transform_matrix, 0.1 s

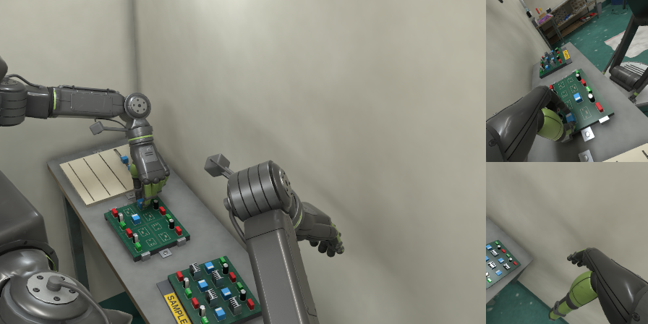R 411 -269 309, 0 0 -100, 100 0 0, 96, tips 15 -12 123, 21 106 124, 4 106 125, -13 107 122, -28 104 102. L 486 261 37, -14 2 -99, 12 99 0, 6, tips 15 -32 124, 16 -60 125, 7 -45 63, -10 -42 56, -22 -41 51. Base. Camera -88 -646 940, 57 57 -59, 73 -68 6
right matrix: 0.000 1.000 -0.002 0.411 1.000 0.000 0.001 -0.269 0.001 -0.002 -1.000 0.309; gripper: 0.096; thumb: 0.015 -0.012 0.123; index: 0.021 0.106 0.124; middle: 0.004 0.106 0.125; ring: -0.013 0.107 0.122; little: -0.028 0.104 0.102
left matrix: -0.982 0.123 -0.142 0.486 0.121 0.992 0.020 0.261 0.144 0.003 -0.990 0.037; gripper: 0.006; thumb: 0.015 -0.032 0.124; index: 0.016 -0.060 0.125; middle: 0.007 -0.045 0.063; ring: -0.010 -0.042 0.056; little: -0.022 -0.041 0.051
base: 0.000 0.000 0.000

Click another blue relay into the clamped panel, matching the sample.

left matrix: -0.982 0.123 -0.142 0.486 0.121 0.992 0.021 0.260 0.143 0.003 -0.990 0.036; gripper: 0.000; thumb: 0.017 -0.048 0.119; index: 0.018 -0.044 0.119; ring: -0.010 -0.042 0.057; little: -0.021 -0.041 0.051
